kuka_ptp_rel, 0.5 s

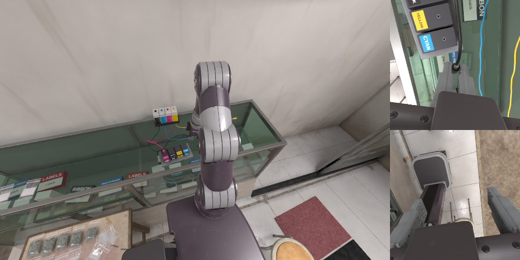R joints 29 -4 3 133 0 48 -29, 275 -306 281, 0 0 -100, 0 -100 0, 94. L joints 79 25 19 114 -42 20 124, 75 552 121, -21 15 -97, 30 95 8, 11. Torso joints 920. Base. Head 74 51. Camera -39 75 790, 17 60 -78, 96 -28 0

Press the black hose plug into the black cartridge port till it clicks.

R: PTP_REL {A1 -0.02, A2 -0.04, A3 -0.04, A4 -0.02, A5 -0.01, A6 0.11, A7 0.03}
L: PTP_REL {A1 -0.84, A2 -7.19, A3 17.75, A4 -3.57, A5 -34.60, A6 12.09, A7 29.76}
L: GRIP(0.0)
